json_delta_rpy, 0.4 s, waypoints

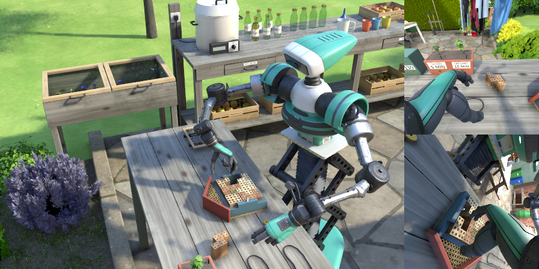R 477 -75 121, 32 31 -90, -90 40 -18, 73, tips 15 3 124, 24 90 125, 7 92 125, -10 40 66, -21 40 59. L 611 344 151, 1 -56 -83, -100 -1 0, 74, tips 15 -2 124, 24 -91 125, 6 -91 125, -10 -40 66, -21 -39 60. Base. Camera 1414 1174 1263, -48 -71 -52, -82 57 -4

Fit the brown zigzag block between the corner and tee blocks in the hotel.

{"right": {"position": {"x": -26.3, "y": -46.9, "z": 18.4}, "rotation": {"roll": -10.6, "pitch": 6.5, "yaw": -21.7}, "grip": 0.77, "thumb": {"thumb_x": 0.4, "thumb_y": -0.2, "thumb_z": 0.0}, "index": {"index_x": 0.0, "index_y": 0.5, "index_z": 0.0}, "middle": {"middle_x": 0.0, "middle_y": 0.6, "middle_z": 0.0}, "ring": {"ring_x": 0.0, "ring_y": 0.0, "ring_z": 0.2}, "little": {"little_x": 0.3, "little_y": 0.0, "little_z": -0.3}}, "left": {"position": {"x": 74.0, "y": -94.2, "z": 37.6}, "rotation": {"roll": 23.1, "pitch": 0.2, "yaw": -1.4}, "thumb": {"thumb_x": 0.2, "thumb_y": -0.2, "thumb_z": 0.0}, "index": {"index_x": 0.0, "index_y": -0.6, "index_z": 0.0}, "middle": {"middle_x": 0.0, "middle_y": -0.4, "middle_z": 0.0}, "ring": {"ring_x": 0.0, "ring_y": 0.4, "ring_z": -0.5}, "little": {"little_x": 0.2, "little_y": 0.1, "little_z": 0.0}}, "base": {"forward": 0.0, "left": 0.1, "turn_left": 0.0}}
